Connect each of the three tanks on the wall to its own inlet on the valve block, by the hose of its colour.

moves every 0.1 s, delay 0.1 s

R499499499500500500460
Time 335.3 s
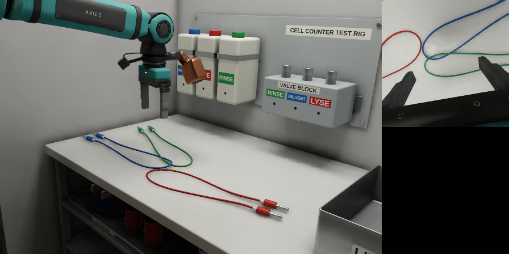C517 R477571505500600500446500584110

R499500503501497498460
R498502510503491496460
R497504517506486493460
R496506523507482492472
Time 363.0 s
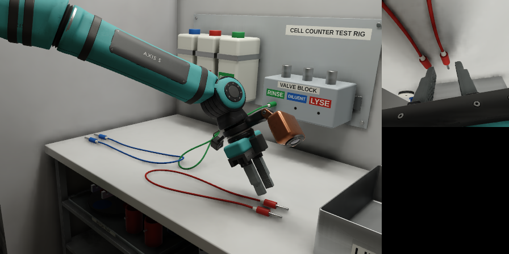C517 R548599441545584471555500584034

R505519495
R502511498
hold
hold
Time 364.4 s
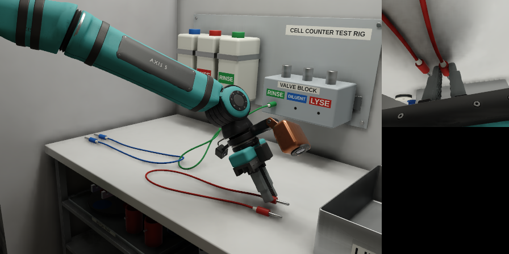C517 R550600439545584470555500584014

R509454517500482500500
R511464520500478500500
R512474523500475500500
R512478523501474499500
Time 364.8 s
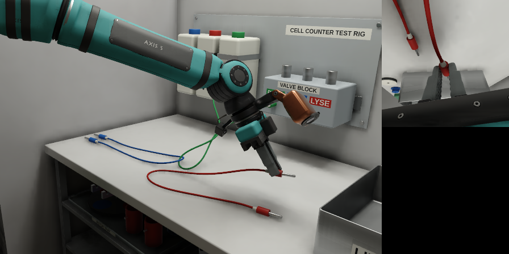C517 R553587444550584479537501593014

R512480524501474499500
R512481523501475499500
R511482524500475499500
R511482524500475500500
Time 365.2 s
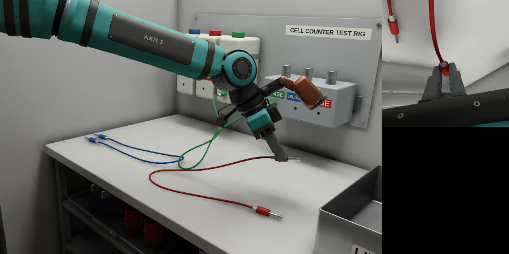C517 R558581452554584495510500600014

R510482524500474500500
R510482524501474500500
R510482524501474499500
R510482524501474499500
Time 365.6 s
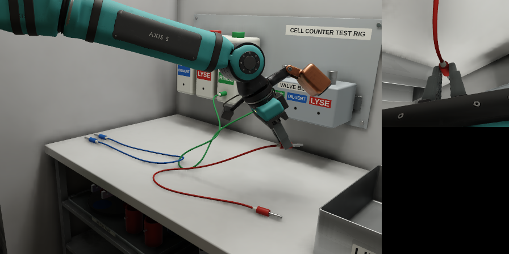C517 R561576459553584510481500598014

R510481523501475499500
R510481523500475500500
R510481524500475500500
R511483526500474500500
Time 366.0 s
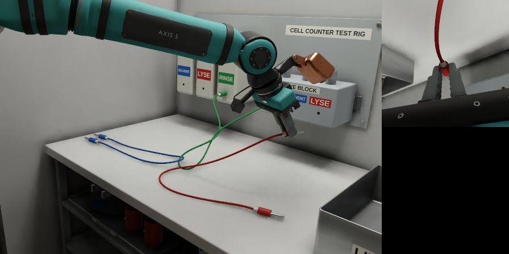C517 R565570467548584524455500589014

R514484528501476500500
R518486531501478500500
R521490531501484500500
R522494529500490500500
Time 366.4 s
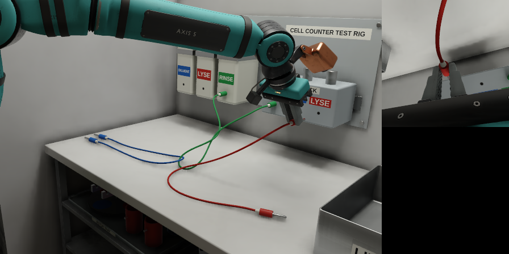C517 R570566476540584536433500575014

R518497524
R513499517
R508499510501499499500
hold
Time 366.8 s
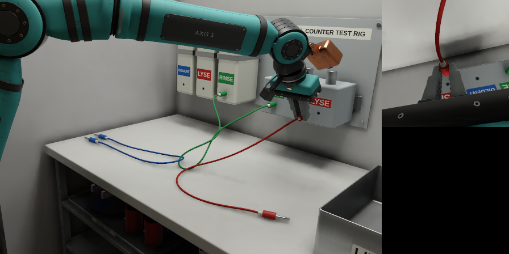C517 R576565483538584538429500570014

hold
R499498501
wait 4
R498498501
hold
hold
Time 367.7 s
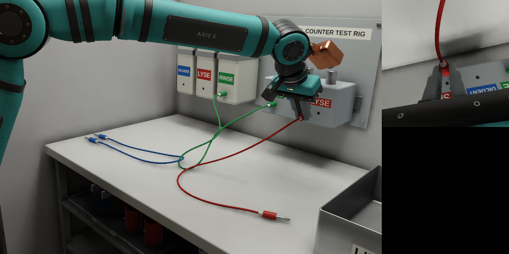C517 R577565484538584539429500570014

hold
R503498500499500501500
R507497501
R511498503498500501500
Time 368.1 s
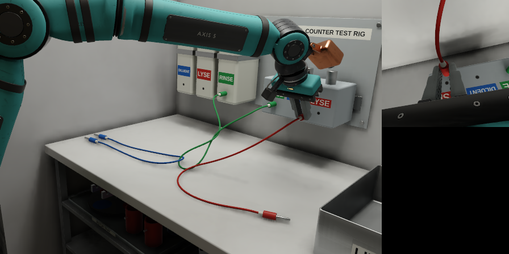C517 R578565484538584539429500570014

R513498505
R512498507
R510498509
R509498510
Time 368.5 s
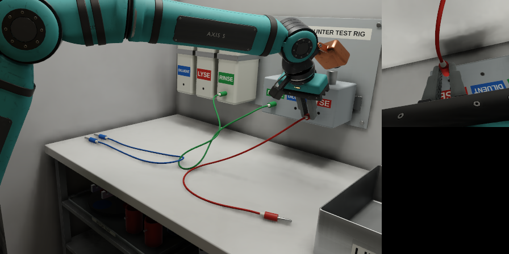C517 R582565485537585537429500570014

R508498511
R509499511
R509499511500500499500
R508498510497500495500
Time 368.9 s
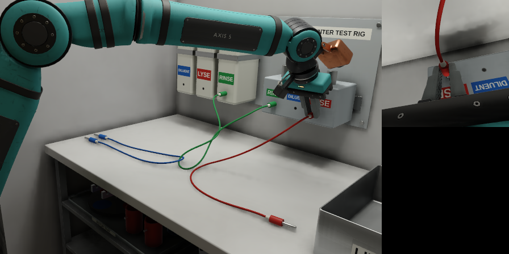C517 R585565489537585537429500570014

R507498509493500490500
R505498508490500486500
R505499508489500485500
R506499509496499492500
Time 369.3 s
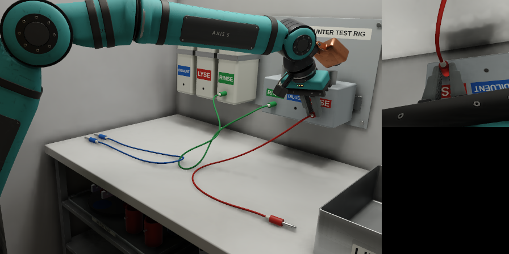C517 R586565490544584530429513570014

R507499510505499501500
R509499512512499508500
R510499512514500511500
R507498509511500508500
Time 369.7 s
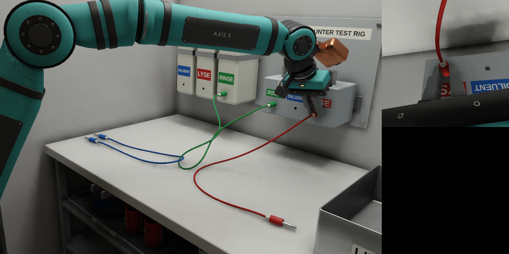C517 R588565492541585534429507570014

R507498509
hold
hold
hold
R502498504502500498500
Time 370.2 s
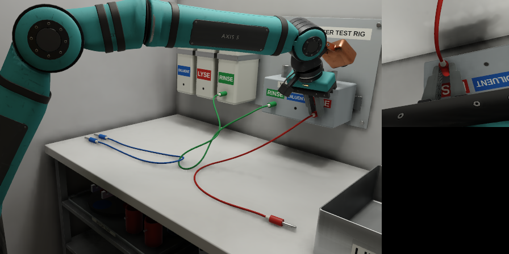C517 R588565492537585537429500570014

R498498499501500499500
R497498498
hold
hold
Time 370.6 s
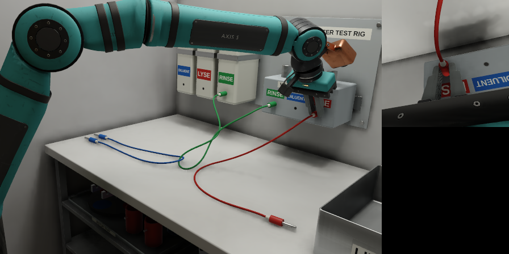C517 R588565492537585537429500570014

R497498500
hold
hold
R497498499500499500520
hold
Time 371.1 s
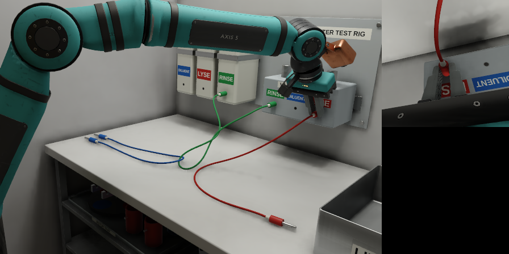C517 R588565492537585537429500570014

hold
R498498500
R494495496
R486488487
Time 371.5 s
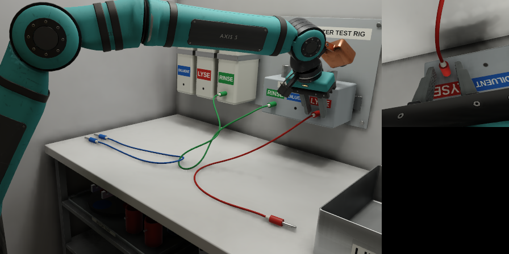C517 R588565492537585538428500570034

R475482476500502500500
R467478466501504499500
R464483462502509499500
R466493461502515498500
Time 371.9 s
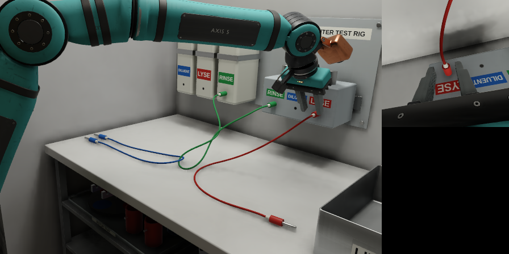C517 R582561485538585537429500571034

R470504464502520497500
R475511466502523496500
R477514469503524495500
R478515469502525495500
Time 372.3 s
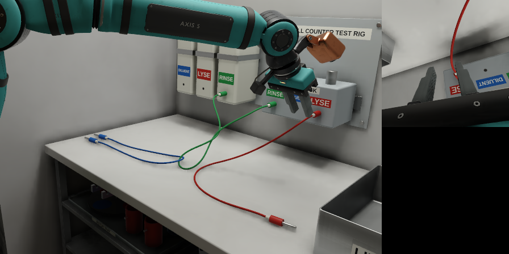C517 R572561474547583532444500583034

R477515470502525495500
R477515470501525495500
R477515469501524494500
R477515469501524494500
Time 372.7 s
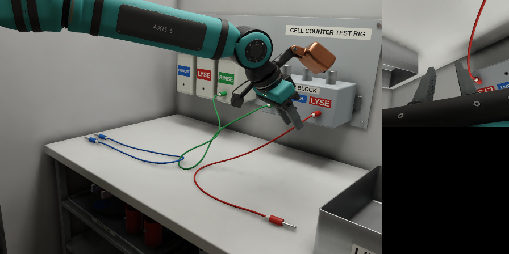C517 R565566464558579519469500595034

R477515469501524494500
R477515469500525495500
R477515469500525495500
R477516468499525495500
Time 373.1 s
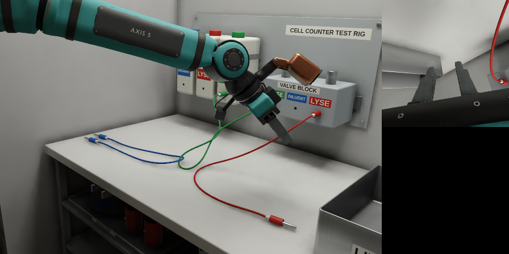C517 R558571454566575503495500600034

R476515468499525494500
R476515468498525494500
R476515468498525495500
R476515468498525495500
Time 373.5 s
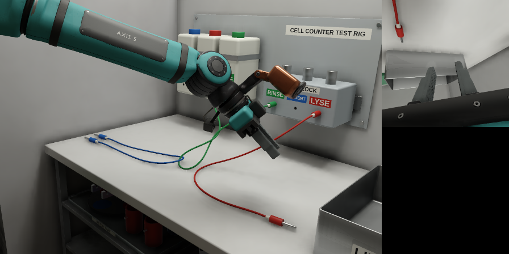C517 R551577444569571484523500597034

R476517468498524495500
R478519469498523495500
R484522472498519496500
R491526477498515498500
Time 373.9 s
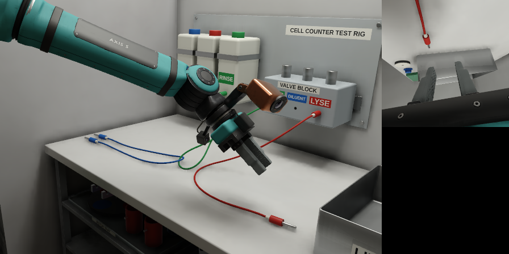C517 R543583433565566463550499587034

R497525483498509499500
R501522489
R502514494
R501508497500501500500
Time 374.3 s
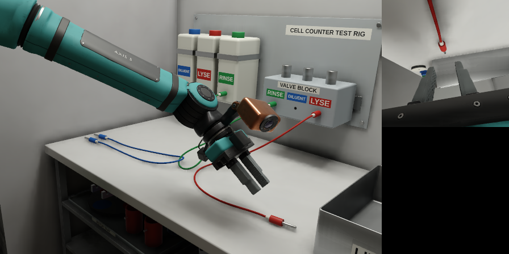C517 R542591427562565456558500581034

R500503499
hold
hold
hold
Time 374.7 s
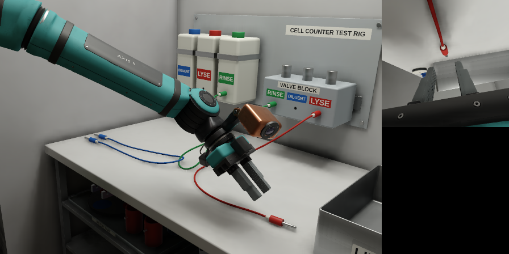C517 R542593427562565455559500581034

R506508495497500496500
R513517490495501493500
R517525488494501492500
R515526489495501493500
R510523492497500495500
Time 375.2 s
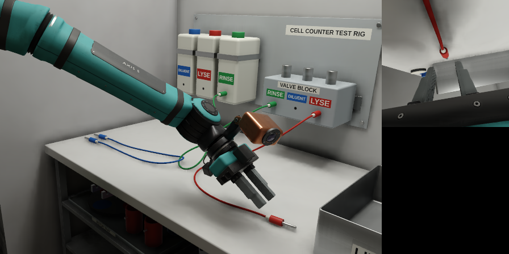C517 R546597424565559452560500580034

R505518495
R502511497
hold
hold
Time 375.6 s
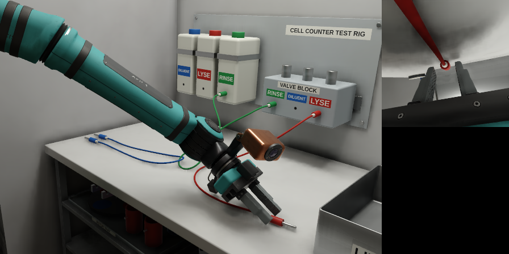C517 R548604422567555450560500580034

R499499500500500500466
hold
hold
hold
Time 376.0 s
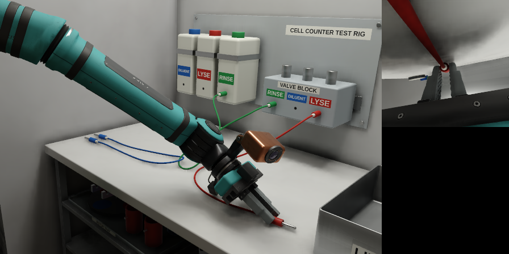C517 R549605422567555450559500580014

R499499500
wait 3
R499484501
R498468503500499500500
R494452512500496500500
R489447524500492500500
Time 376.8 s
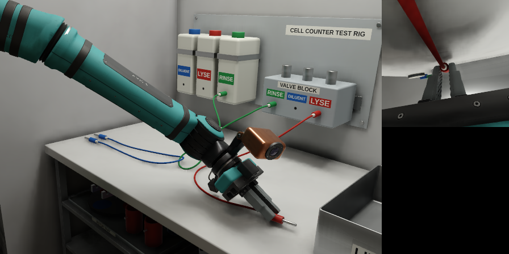C517 R549601422567555451559500581014

R482452540501487501500
R476461554501483501500
R472469562501480501500
R470474566501478501500
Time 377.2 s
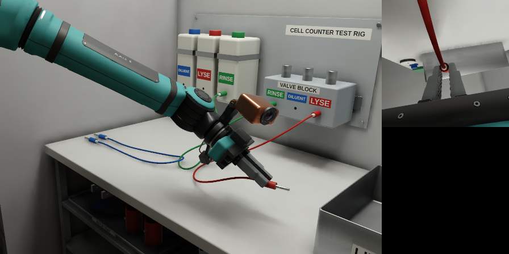C517 R543585435573556461547500588014

R469477568501477501500
R468478569501477502500
R468480570501477502500
R468481571501477501500
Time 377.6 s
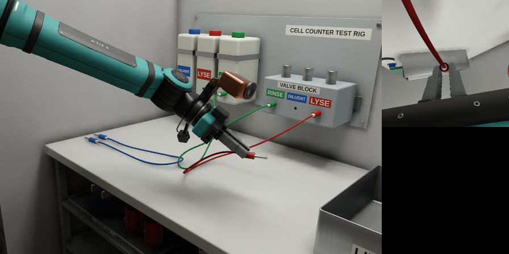C517 R534578457579558479525501597014

R467483571501476501500
R466484571501476500500
R466485571501476500500
R466487571501476500500
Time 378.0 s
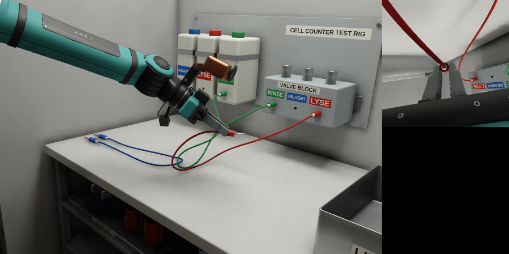C517 R525573477581558497503501600014

R466488572501476500500
R465489572501476500500
R465490572501476500500
R465492572501476499500
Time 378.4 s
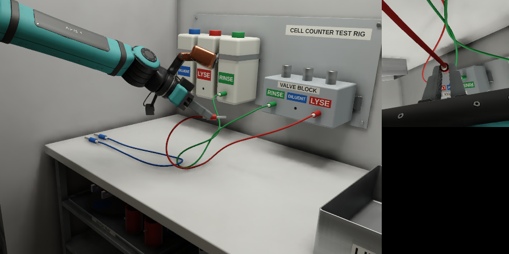C517 R515569500579558518477501597014

R464494572501476499500
R464495572501476499500
R464496572502476499500
R466497571502476499500
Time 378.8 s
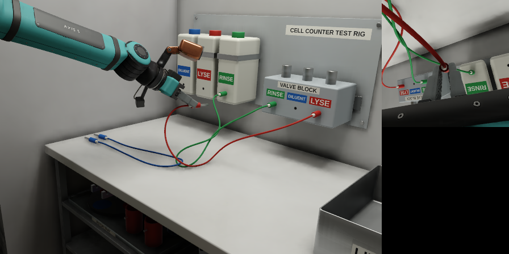C517 R504567523573558538453501588014

R473500569502479499500
R484501564502482499500
R497501554502487499500
R508502543
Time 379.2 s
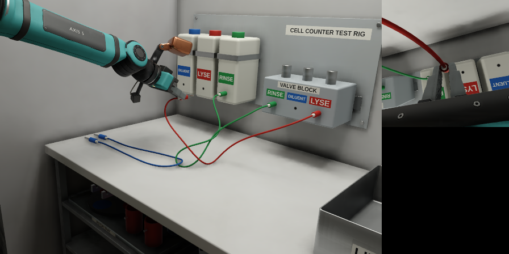C517 R495567545562556554434501575014

R512501530
R512501520
R508500510500499500500
hold
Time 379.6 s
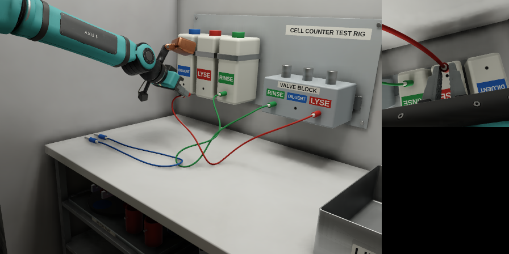C517 R498568557559555559429500570014

hold
hold
hold
hold
hold
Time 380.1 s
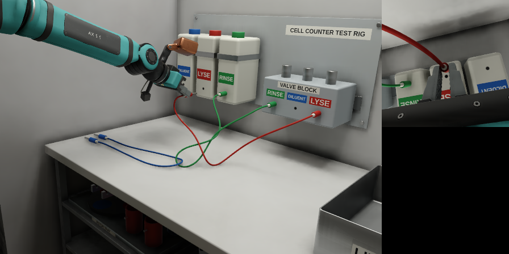C517 R499568558558555559429500570014

R500499499
R500499498
hold
R500499498
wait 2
R503494500
R507489501500499500500
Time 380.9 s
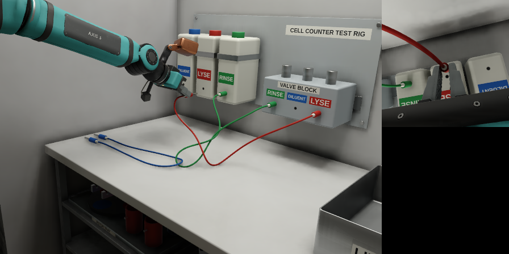C517 R499568558558555559429500570014

R511488503500498500500
R512489505
R512492507
R510495508
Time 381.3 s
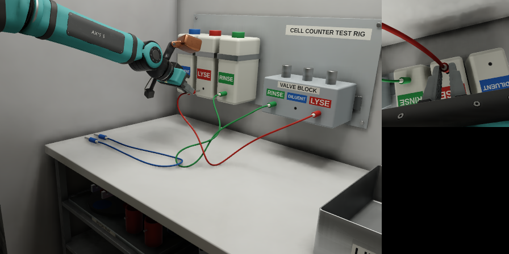C517 R502565559557556560428500569014

R510497508
R510498509501500499500
R510498509
R510499509502500500500
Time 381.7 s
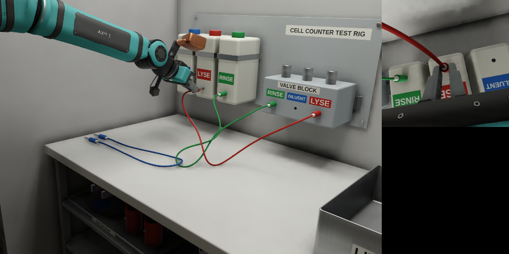C517 R506564562557555560427500569014

R509499508505500504500
R509499509510500508500
R508499508513500511500
R508499508513500511500
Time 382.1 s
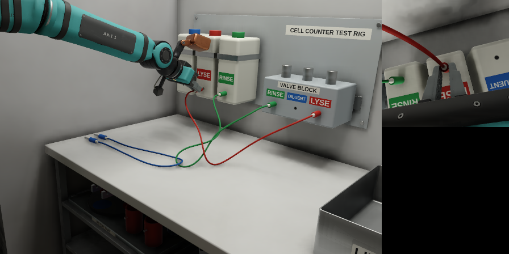C517 R508565564554555564427492568013

R510499509507500504500
R511499511499500495500
R513500514493501488500
R513500515490500485500
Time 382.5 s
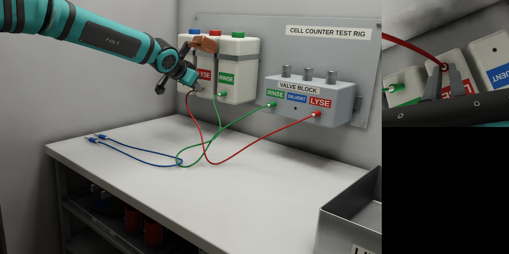C517 R509564565550555567428484568014

hold
R509500510
R507500508500499496500
hold
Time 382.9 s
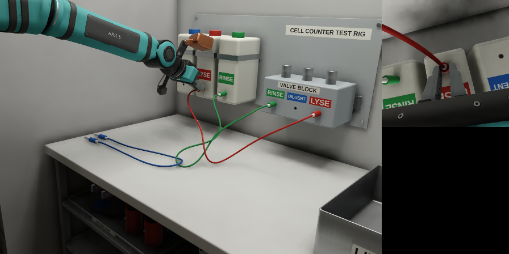C517 R511564567557555561427499569014

hold
hold
hold
R503499502501500498500
R498499498500500499500
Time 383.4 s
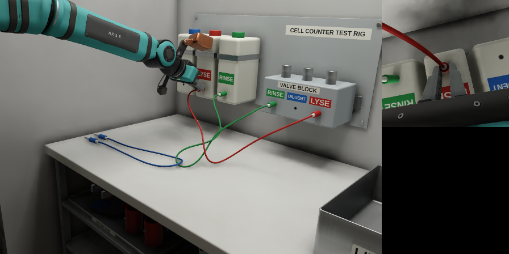C517 R511564567557555561427500569014

R497499497
hold
hold
hold
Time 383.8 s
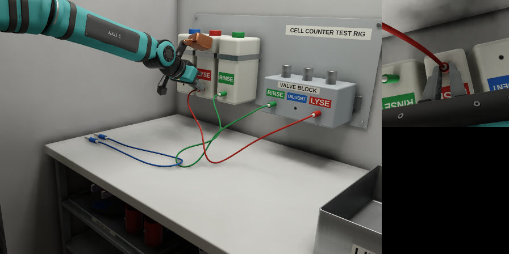C517 R511564567557555561427500569014

R498499497500500500520
hold
hold
hold
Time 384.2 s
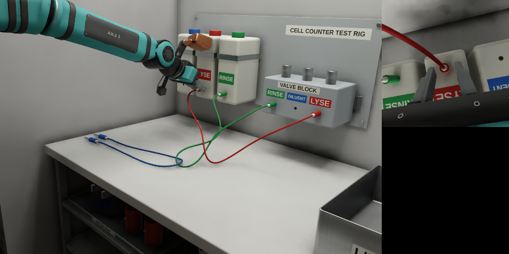C517 R510565566557555561427500569034

R495494494
R486488485
R474481475500498500500
R464478468499495501500
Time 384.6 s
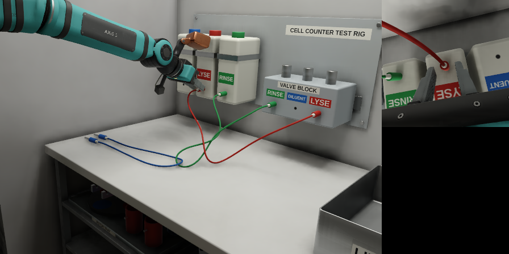C517 R508563564557555561427500569034

R459483468498490502500
R459493474497485503500
R461502482496481503500
R462509488496478503500
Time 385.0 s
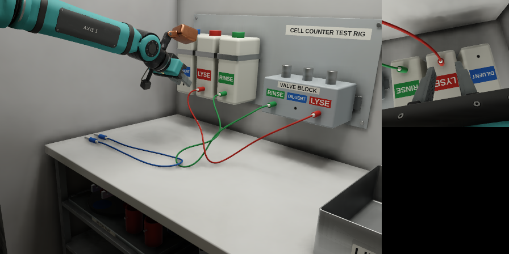C517 R496559555549558565420501560034

R463510491495476503500
R463512491495475503500
R464512491495474503500
R464512490495474502500
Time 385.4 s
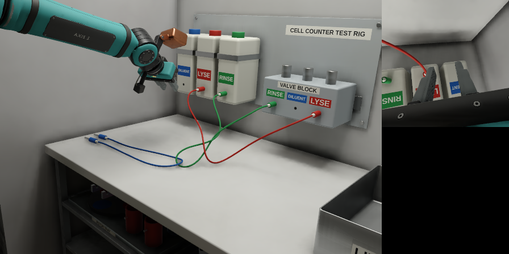C517 R483563551527563572406500535034

R463512490494474502500
R464513489494475501500
R464513488494475501500
R464514488494475501500
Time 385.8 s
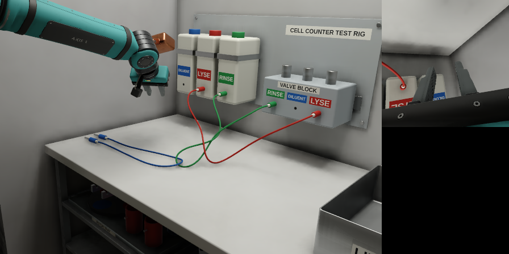C517 R471567548506568573400501508034

R464514488493474500500
R465514488493474500500
R465514487493474499500
R465514487494475499500
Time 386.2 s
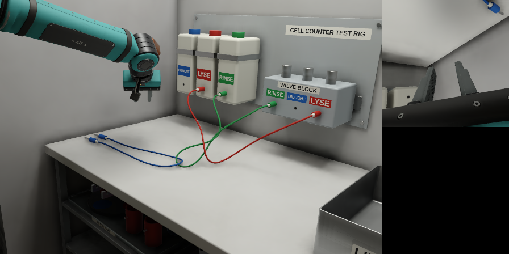C517 R461571545489573568401501483034

R465514486494475499500
R466514486494475498500
R466514486494475498500
R466514486494475497500
